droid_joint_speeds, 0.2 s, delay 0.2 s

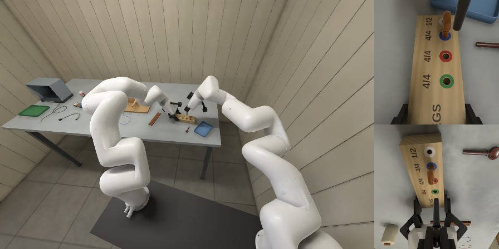R joints 38 59 1 40 26 61 121, 625 222 144, 2 53 -85, -100 3 0, 7. L joints -29 36 23 98 29 56 -115, 638 310 32, 3 -61 -80, -100 -5 0, 55. Camera -26 24 706, 65 20 -73, 30 -95 0

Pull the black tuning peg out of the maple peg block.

[0.00, -0.02, 0.01, 0.04, 0.00, -0.01, -0.04, 1.00, 0.00, -0.01, 0.00, 0.01, 0.00, -0.01, 0.01, 0.55]
